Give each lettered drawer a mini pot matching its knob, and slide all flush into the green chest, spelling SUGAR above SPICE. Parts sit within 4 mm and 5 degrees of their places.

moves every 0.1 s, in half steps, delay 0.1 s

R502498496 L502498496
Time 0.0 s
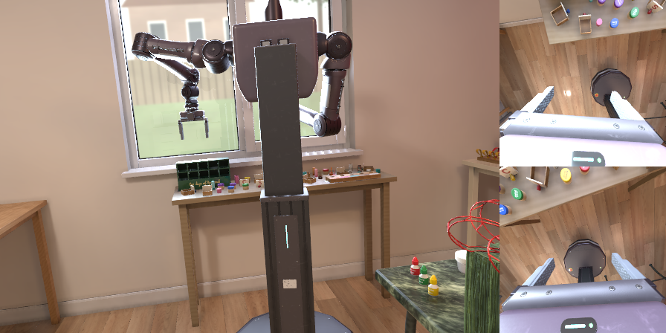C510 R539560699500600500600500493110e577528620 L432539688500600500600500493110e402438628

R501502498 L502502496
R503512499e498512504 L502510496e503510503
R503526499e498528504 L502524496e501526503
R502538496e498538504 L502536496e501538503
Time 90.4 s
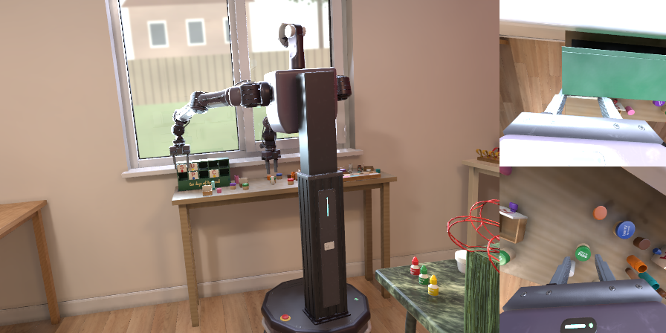C510 R526605776500600500579500562046e595510768 L398586761500600503599500514058e436495695

L504494486506500501482
hold
L506498501500500500500
L504498500
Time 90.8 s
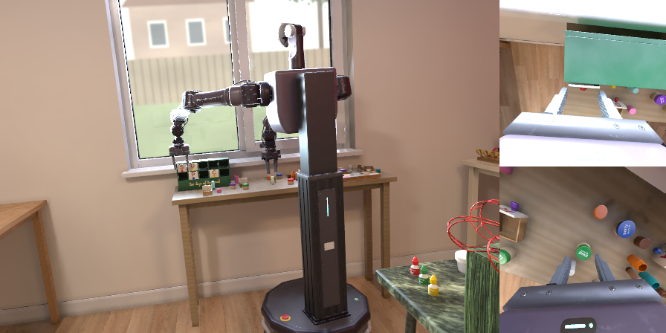C510 R526605775500600500579500562046e595510768 L398586758499600507599500514058e434494691

hold
hold
L503496497
L502496510
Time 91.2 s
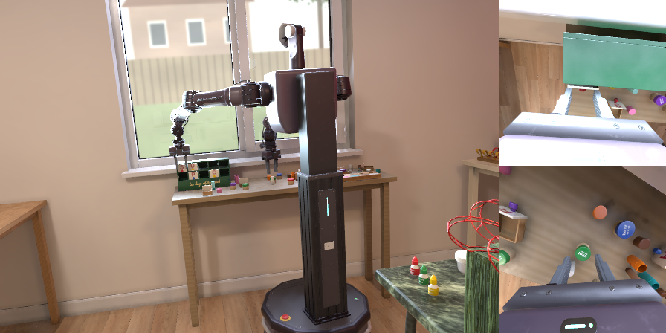C510 R526605775500600500579500562046e595510768 L398586758499600507599500514040e434494691

L501496522
L502498521
L503498512
hold
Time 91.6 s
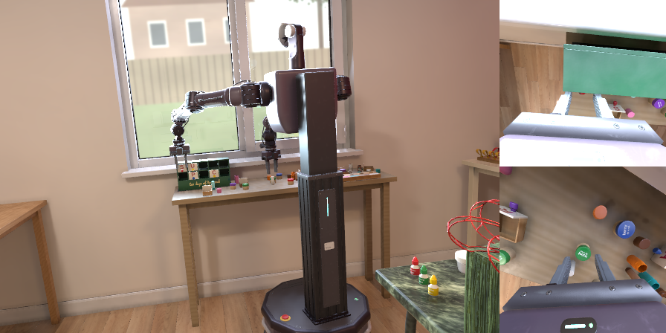C510 R526605776500600500579500562046e595510768 L398586763499600507599500514040e437495697

hold
hold
hold
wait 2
R504498500
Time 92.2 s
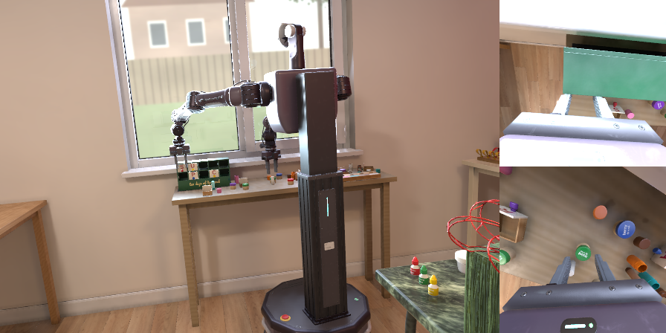C510 R526605775500600500579500562046e595510768 L398586763499600507599500514040e437495697

R506498501
hold
hold
hold
R503518497 L505498480
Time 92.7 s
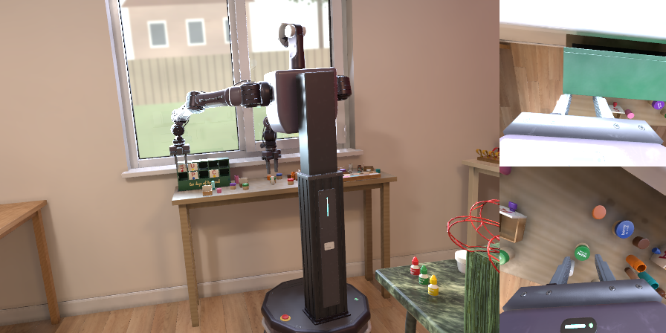C510 R526604776500600500579500562046e595509768 L398586763499600507599500514040e437495697

R503536497 L509498462500500500506
R503536497 L516498441500500500500
R503528499 L531496433500506500500
R503518499 L550496448500530500500
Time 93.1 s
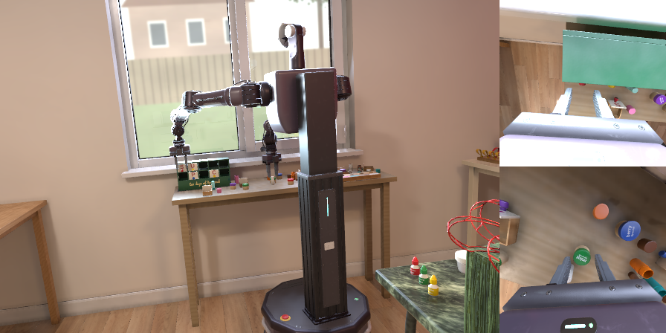C510 R526612776500600500579500562046e594513766 L400586754499600507599500513046e431494682

R503510499502500501485 L568496476498554499500
L588498496497574501500
Re496502498 L601500505497586501500e501488507
L606500505497590501500
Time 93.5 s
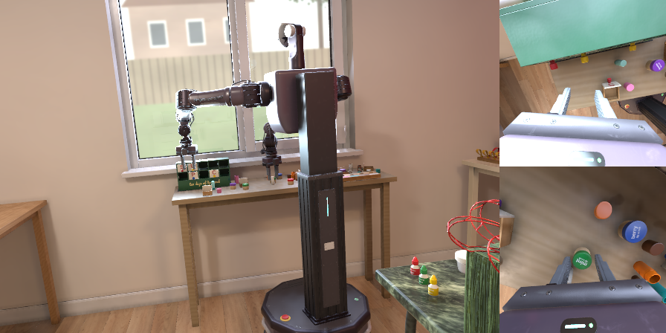C510 R526614776500600500579500562045e594514766 L416586749501600506595500467046e429492677

L608500506497592501500
R502498496500500500494 L606504505497592503500
L605508507497592503500
L602516508499592502500e514494546
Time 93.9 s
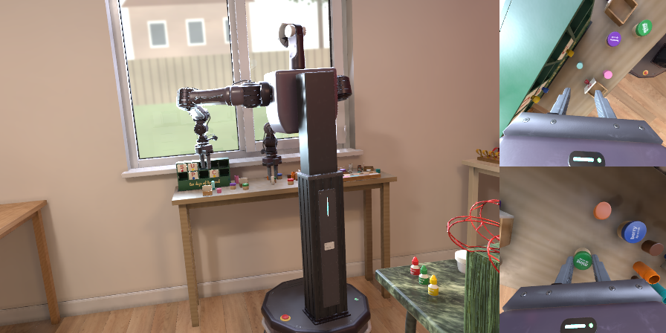C510 R526614776500600500579500562034e593514766 L439587751502600502550500413046e431491682

R503494499 L596520507499588502500
R503476499 L577516505499576502500
R505454498 L556514502501560503500
R516434494e522462515 L537508502501534503500
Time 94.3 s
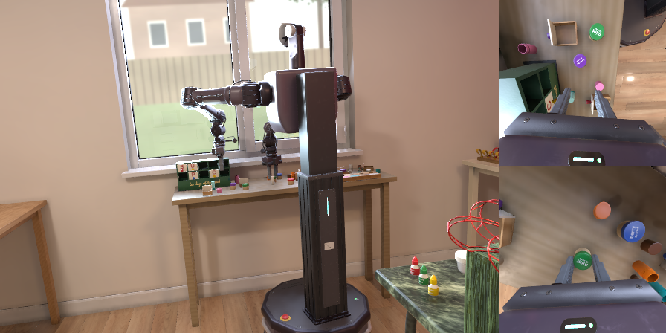C510 R527610776500600500579500562034e595512767 L458591753501600500489500401046e434490691

R534428489500498500500e535448519 L522504499
R566452482498494499500e556454517 L512500499500502500500
R593482475498492499500e581474511
R608496471500490500500e598488503
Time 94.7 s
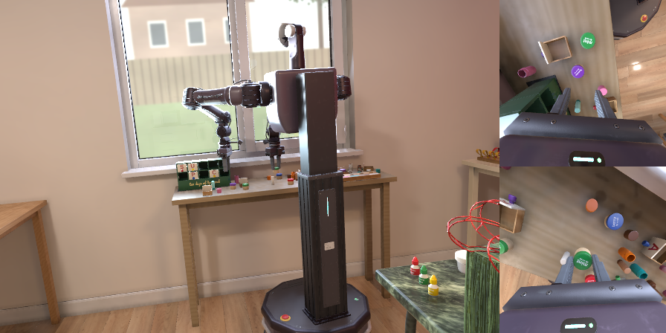C510 R537599773500600500577500564034e609503771 L462592753500600500479500402046e434491692

R615498470500488500500
R614500469498488499500
R609502469498488499500
R592504472500488500500
